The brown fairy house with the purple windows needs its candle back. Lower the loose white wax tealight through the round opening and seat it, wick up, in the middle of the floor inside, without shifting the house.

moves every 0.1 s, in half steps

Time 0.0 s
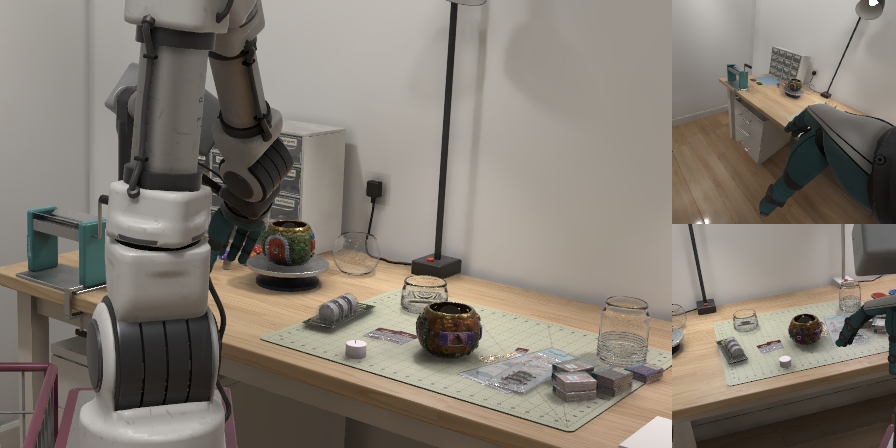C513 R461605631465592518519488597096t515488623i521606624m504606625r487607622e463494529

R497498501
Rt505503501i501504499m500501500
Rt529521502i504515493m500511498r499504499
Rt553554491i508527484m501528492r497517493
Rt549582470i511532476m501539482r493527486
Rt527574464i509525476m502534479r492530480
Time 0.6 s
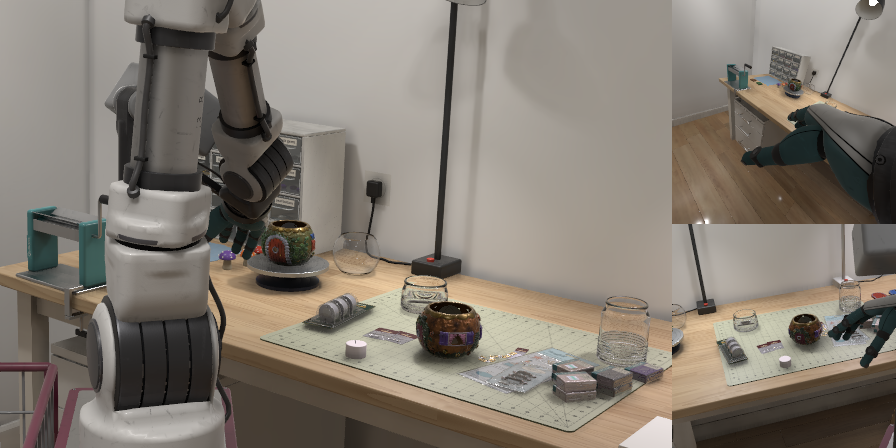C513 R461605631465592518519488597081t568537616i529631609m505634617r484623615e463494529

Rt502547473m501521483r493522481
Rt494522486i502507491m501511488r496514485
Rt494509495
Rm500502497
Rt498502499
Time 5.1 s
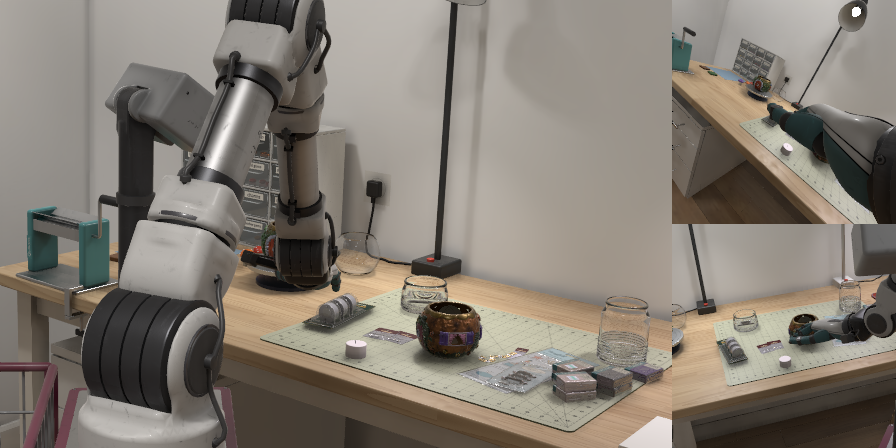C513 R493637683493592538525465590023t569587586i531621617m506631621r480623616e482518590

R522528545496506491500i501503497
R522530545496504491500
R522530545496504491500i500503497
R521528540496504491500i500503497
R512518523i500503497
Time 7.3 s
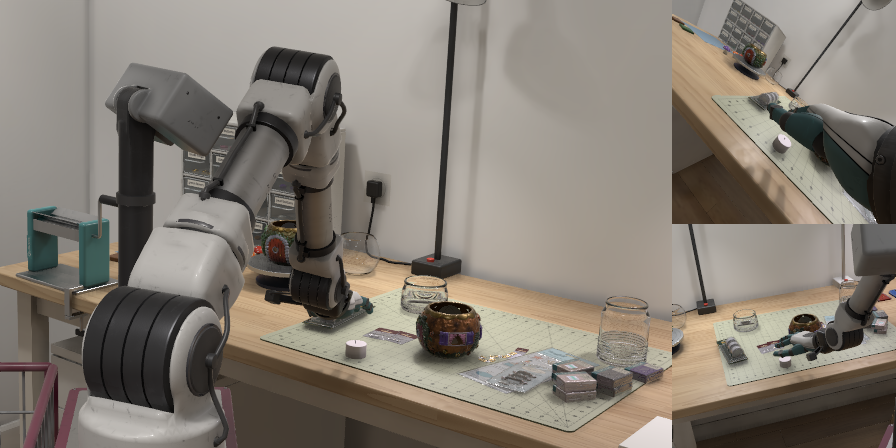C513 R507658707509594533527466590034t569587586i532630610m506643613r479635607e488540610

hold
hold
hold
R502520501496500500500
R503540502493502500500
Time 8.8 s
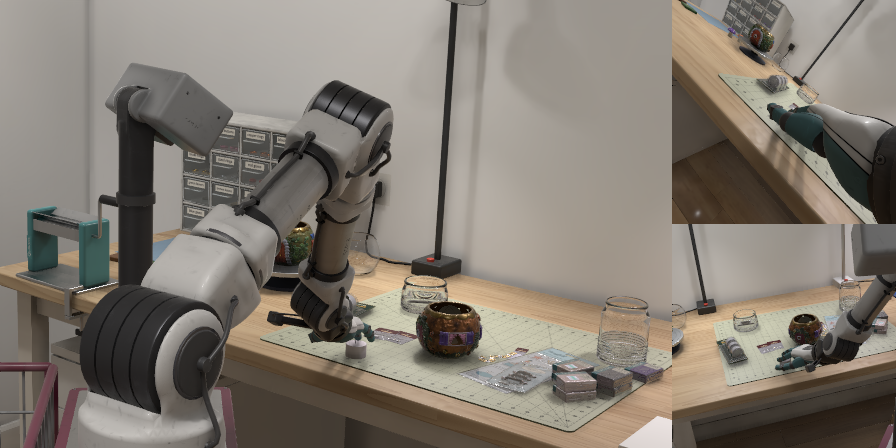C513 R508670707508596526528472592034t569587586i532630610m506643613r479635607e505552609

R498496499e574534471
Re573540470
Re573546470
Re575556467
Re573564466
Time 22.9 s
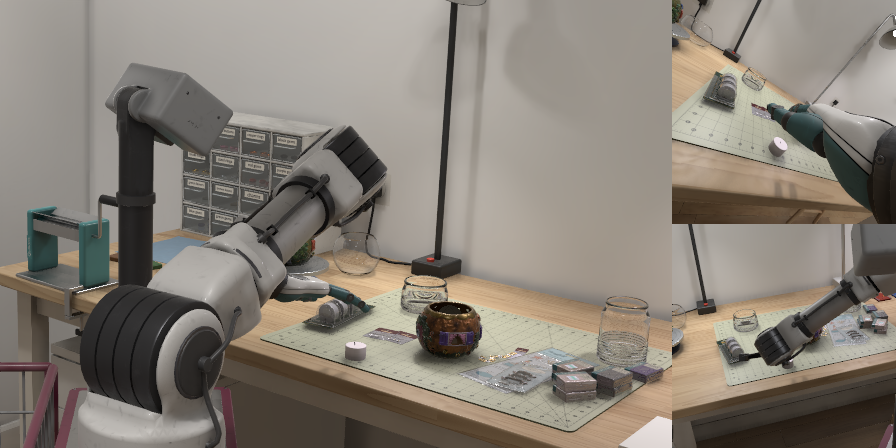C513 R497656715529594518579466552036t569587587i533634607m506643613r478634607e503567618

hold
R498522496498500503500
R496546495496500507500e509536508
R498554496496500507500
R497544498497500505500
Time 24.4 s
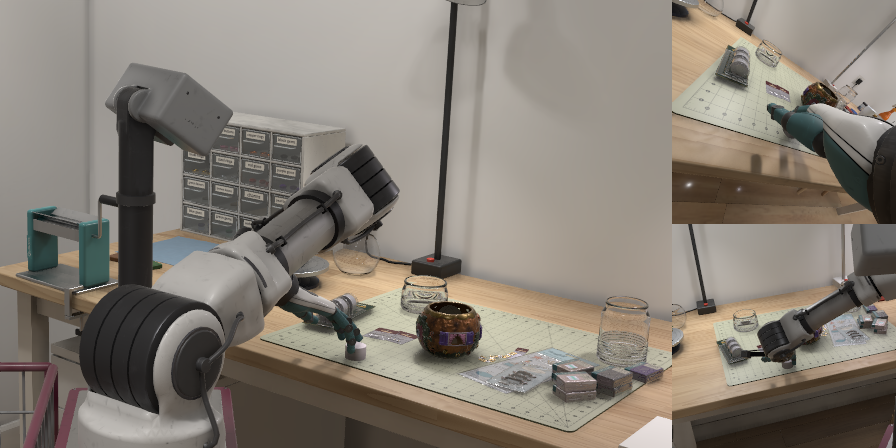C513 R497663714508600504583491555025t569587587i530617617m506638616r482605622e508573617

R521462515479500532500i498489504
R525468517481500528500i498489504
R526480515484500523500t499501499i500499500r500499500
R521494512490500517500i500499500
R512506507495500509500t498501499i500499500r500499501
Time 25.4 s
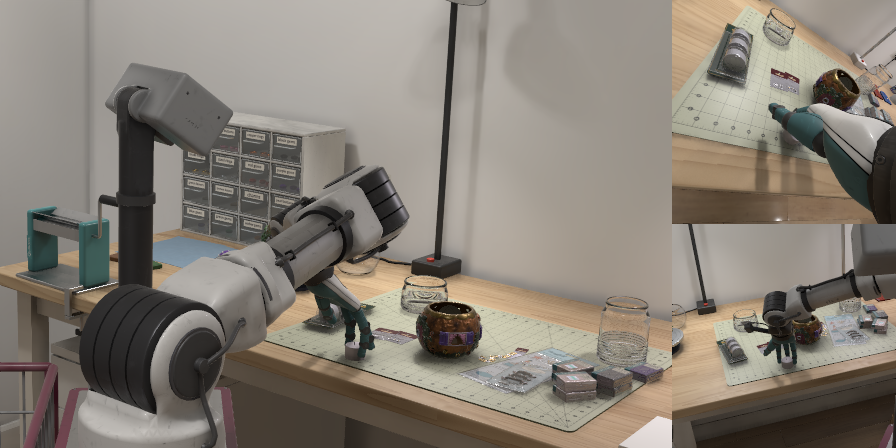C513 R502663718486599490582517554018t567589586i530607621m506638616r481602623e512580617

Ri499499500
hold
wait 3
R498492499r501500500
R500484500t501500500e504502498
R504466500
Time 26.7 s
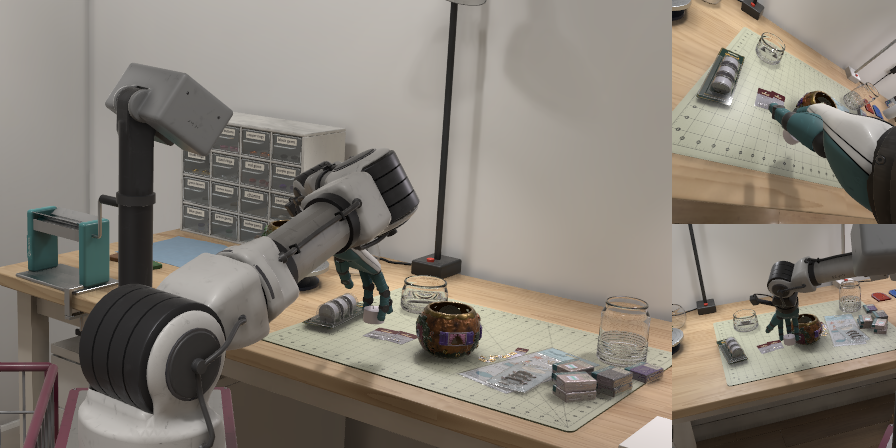C513 R512644719487599489577517561018t567589586i530606620m506638616r481602623e514573613

R581436496500454500500
R590446501500454500500
R584466507502470501500
R574484513
R563494516501498498500
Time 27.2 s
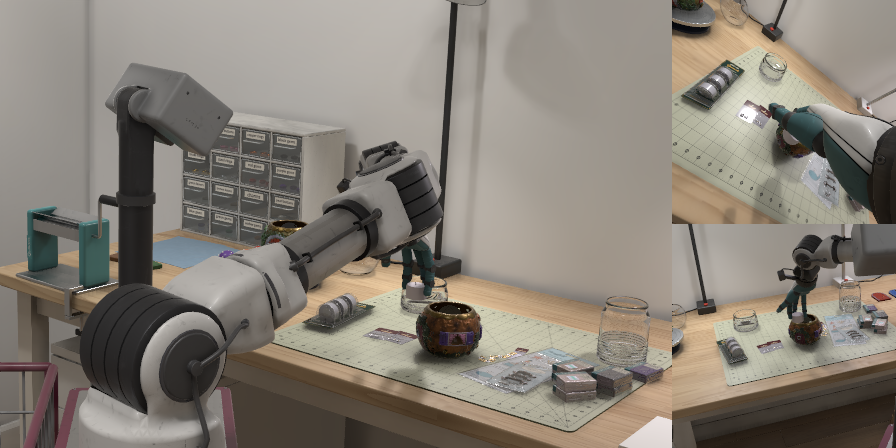C513 R533636721489598486558518579018t567589586i530606620m506638616r481602623e522574608

R564494514
R561494515
R557496513500500500500
R533496507
R513496501
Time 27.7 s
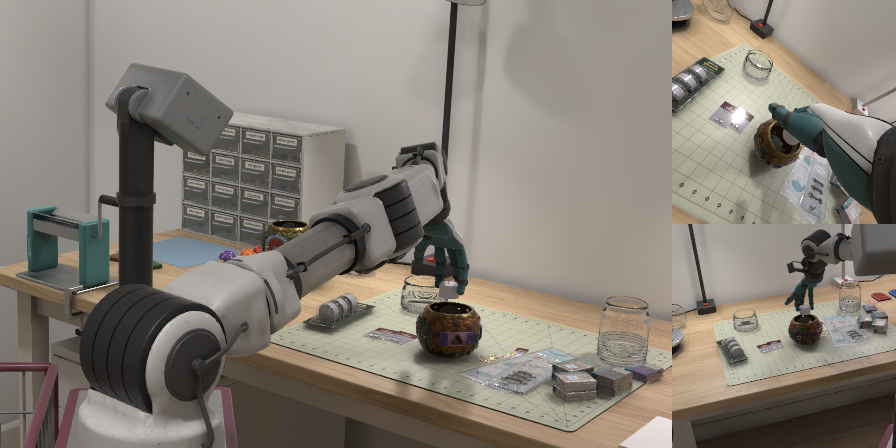C513 R546635724489598486558518580018t567589586i530606620m506638616r481602623e517582614

hold
hold
hold
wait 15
R498510499
R498522499
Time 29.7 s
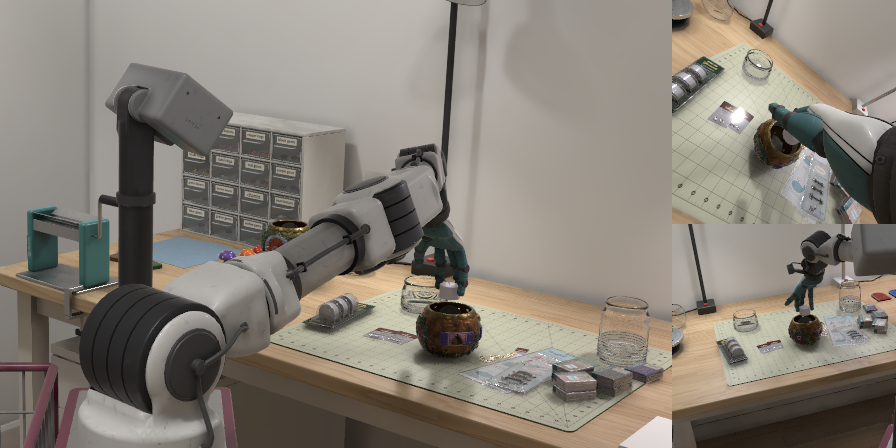C513 R546637724490598486558517580018t567589586i530606620m506638616r481602623e517582614

R497532498
R497534498
R498538499
R498542499
R500548500
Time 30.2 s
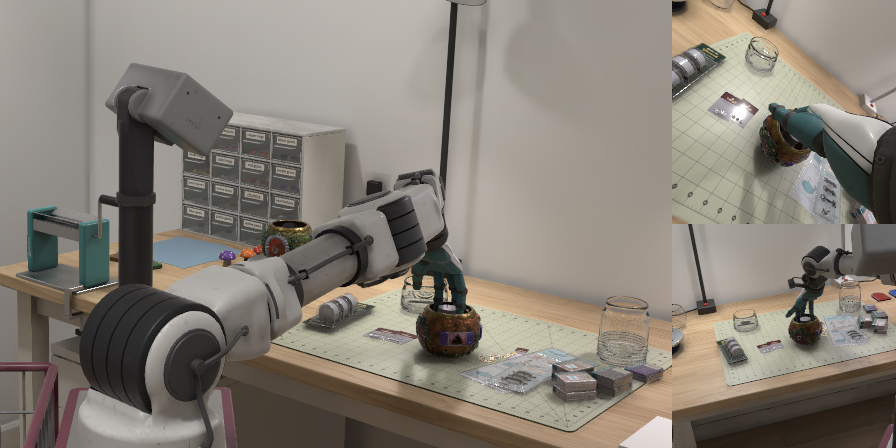C513 R546648724490598486558518580018t567589586i530606620m506638616r481602623e518587614

R501548503
R501546503503500499500
R501544503504500498500
R502534501505500496500
R497526501
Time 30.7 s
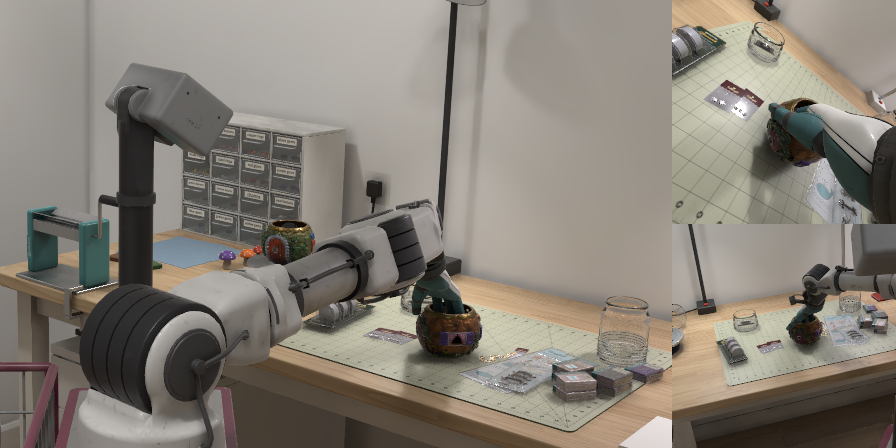C513 R547660725491599488558515580018t567589586i530606620m506638616r481602623e519593614

R498518499
R498510499501500498500
R498502499
hold
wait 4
Ri499503499m500499501r501505499
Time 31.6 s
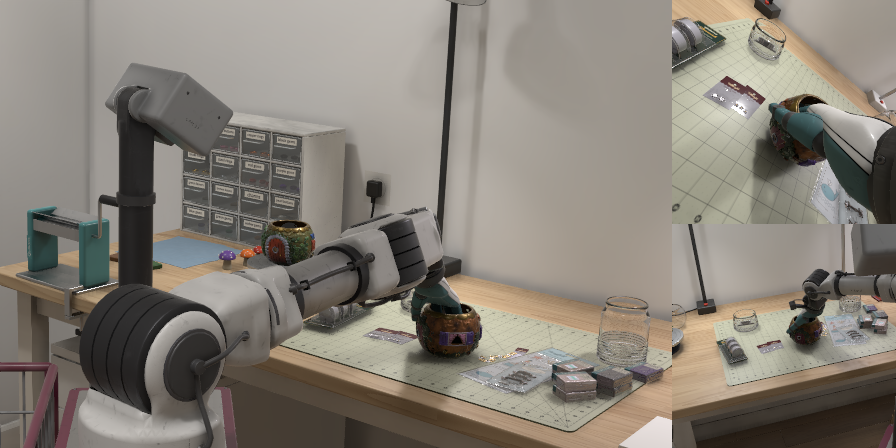C513 R547662725492599489558514580018t567589586i530606620m506638616r481602623e519595614

Rt501499500i500511496m500497502r500514495
Ri501517493m500496503r499519493
Ri501515493m500496502r499517492
Rt501499500i501509495r499513494
Ri500503498r499506497
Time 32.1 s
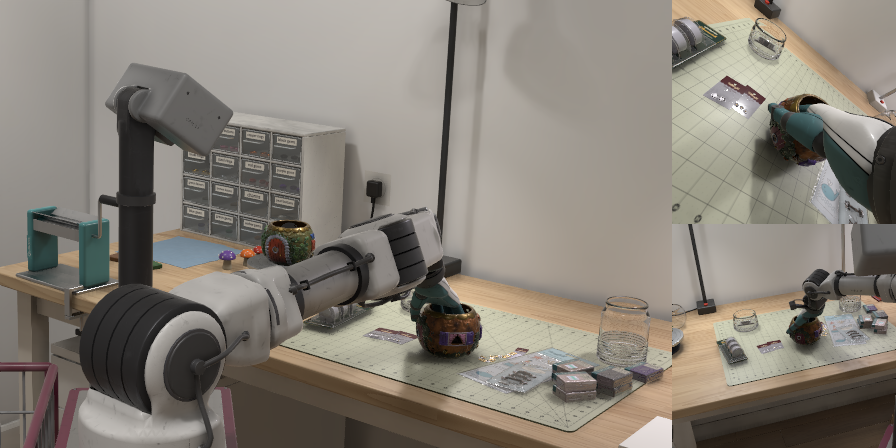C513 R547663725492599488558514580026t568588586i531625613m506633619r480624615e519595614

hold
Rr500499500
R500488500499500502500
R500480500
R498468496496500502500
R496458491496500502500
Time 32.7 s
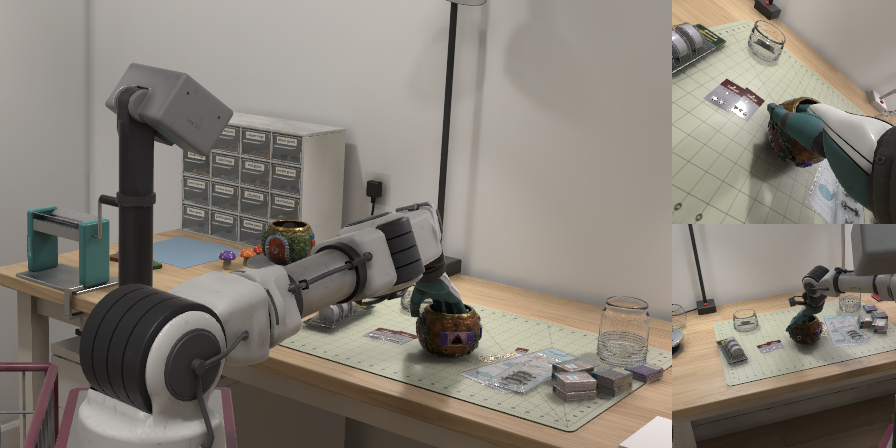C513 R547659725491599487558516580027t569588586i531625612m506633619r480625614e518594615

R490450485
R489444480
R489436482
R492426486
R491420488504500498500
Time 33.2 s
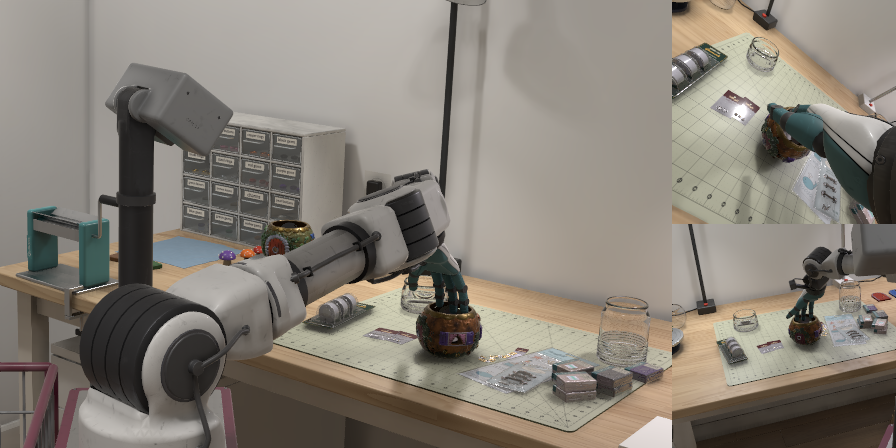C513 R545645722490599486558517580027t569588586i531625612m506633619r480625614e522583610

R490418485508500493500i501505497m500506496r499505497
R488428481512500491500i502510493m500511492r499511493e530446460
R484446479515500490500m500510493
R481458473516500488500
R477464468517500487500i500501499
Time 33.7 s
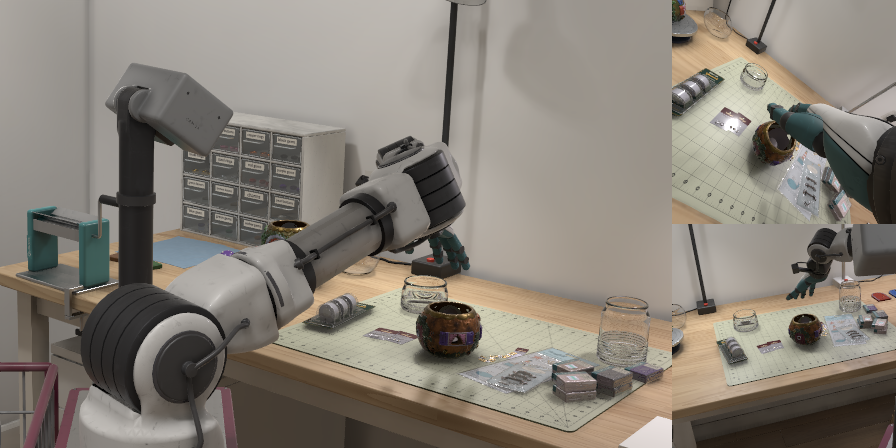C513 R542629718499600498559503581037t569588586i533635606m506644611r479636607e529568599

R474474464519500488500r500500499
R470480460521500487500
R467490453522500485500
R464498451523500484500e514456452
R473502466516500488500
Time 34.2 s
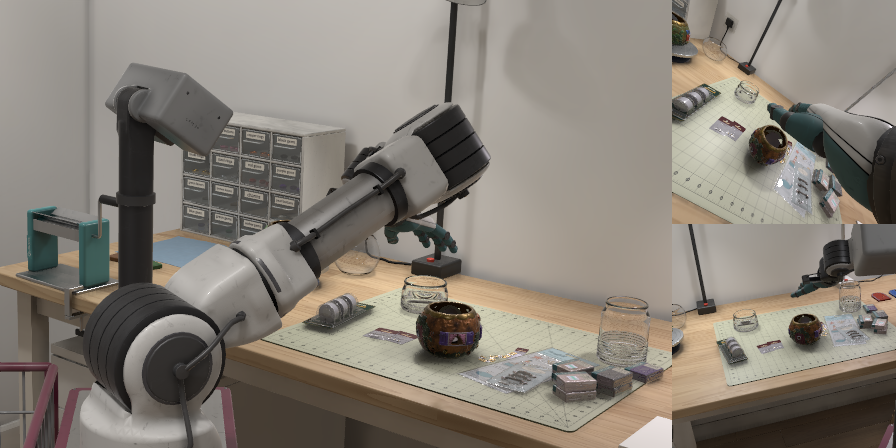C513 R535625708513598517558479579037t569588586i533635605m506645611r479636606e533554586

R487500486
R497498498
R498496499500500500500
hold
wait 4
R497498501
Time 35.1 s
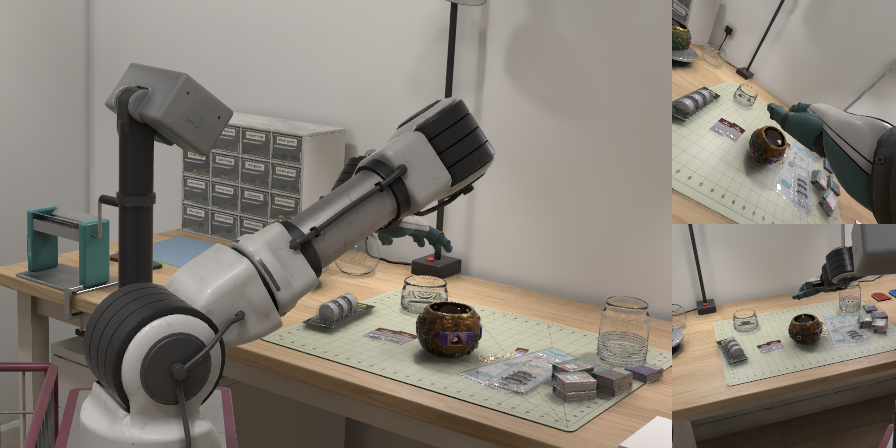C513 R533625706515597520557475578037t569587586i533635605m506645611r479636606e533553584

hold
hold
hold
hold
hold
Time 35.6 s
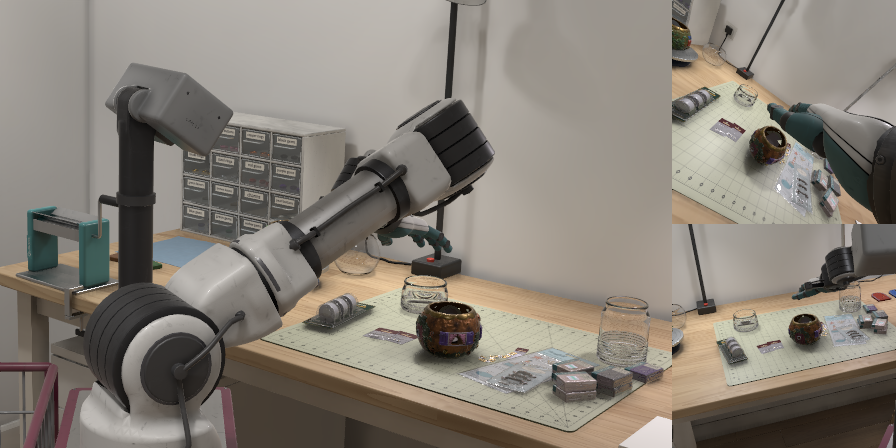C513 R533626706515597520557476578037t569587586i533635605m506645611r479636606e533553584

hold
hold
hold
hold
hold
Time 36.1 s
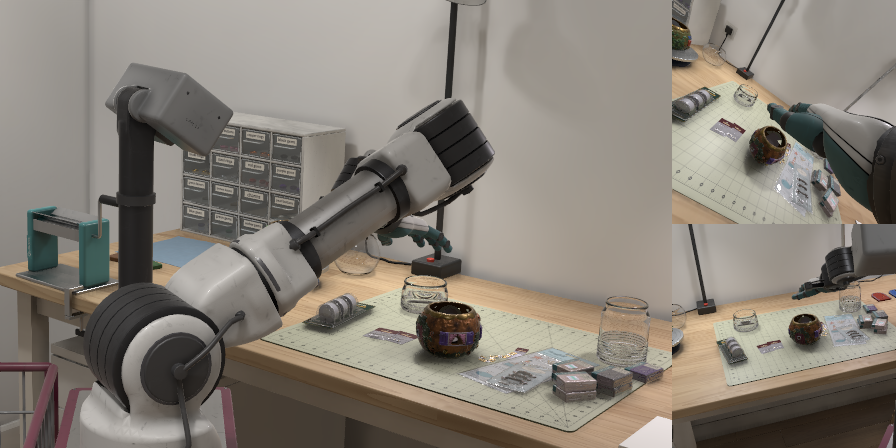C513 R533626706515597520557476578037t569587586i533635605m506645611r479636606e533553584

done
